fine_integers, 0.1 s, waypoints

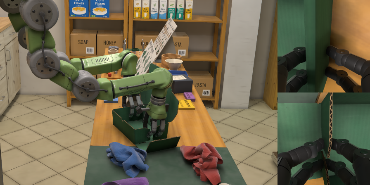R 523 -204 879, -3 16 -99, 2 99 16, 0, tips 18 -4 145, 18 8 146, -18 6 145, -18 -6 145. L 552 26 874, 0 -26 -97, 1 97 -26, 7, tips 18 10 144, 18 -13 144, -18 -14 144, -18 9 144. Base. Camera -272 -1541 1592, 45 83 -33, 88 -47 3
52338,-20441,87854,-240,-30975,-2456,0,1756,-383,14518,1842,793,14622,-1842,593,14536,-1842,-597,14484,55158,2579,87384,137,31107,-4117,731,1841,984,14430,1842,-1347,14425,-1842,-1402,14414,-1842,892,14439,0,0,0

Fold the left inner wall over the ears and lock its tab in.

51869,-20441,86309,-212,-30793,-2434,0,1845,2437,12585,1842,-3426,11427,-1842,-3397,11491,-1842,3269,11645,55278,2536,87116,212,31158,-4084,0,1839,-1518,12931,1842,2272,12111,-1842,2207,12187,-1842,-2757,11860,-6,71,-2
